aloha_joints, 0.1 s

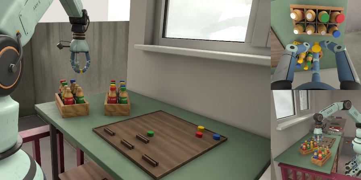R joints -43 39 68 -6 67 1, 443 411 202, 0 -1 -100, 72 70 0, 20, tips 0 -16 146, 16 9 146, -16 10 146. Torso joints 272. Base. Camera -105 -475 382, 71 65 -26, 68 -73 6
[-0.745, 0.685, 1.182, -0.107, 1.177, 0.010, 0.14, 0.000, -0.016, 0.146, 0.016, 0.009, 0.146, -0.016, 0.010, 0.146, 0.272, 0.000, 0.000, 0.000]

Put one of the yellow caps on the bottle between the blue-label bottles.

[-0.782, 0.744, 1.148, -0.113, 1.155, 0.037, 0.04, 0.000, -0.004, 0.140, -0.002, 0.002, 0.137, 0.001, 0.001, 0.137, 0.272, 0.000, 0.000, 0.000]
